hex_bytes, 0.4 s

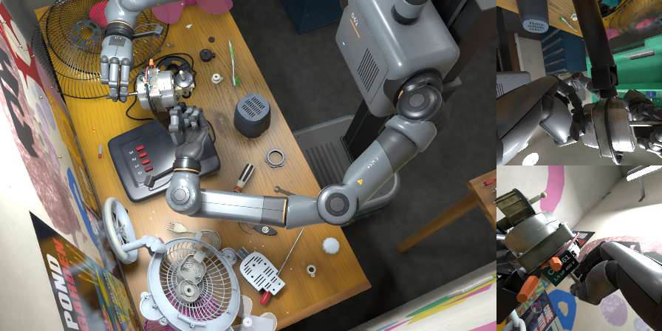R -254 986 570, -8 57 -82, 8 -81 -58, 9, tips 17 33 123, 24 57 123, 6 59 123, -13 42 59. L -124 1003 564, -27 -64 72, -46 -57 -68, 0, tips 17 -39 106, 24 -51 108, 6 -44 67, -13 -42 60. Base. Camera 1384, 3 93 38, 100 -4 0

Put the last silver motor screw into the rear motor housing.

7F67FE7E78057BA830D5E7FF7F380E7F981980880080F8028057F58358048017F9800800800FFF80A7E17F58018197F38008008008037FC812800800800
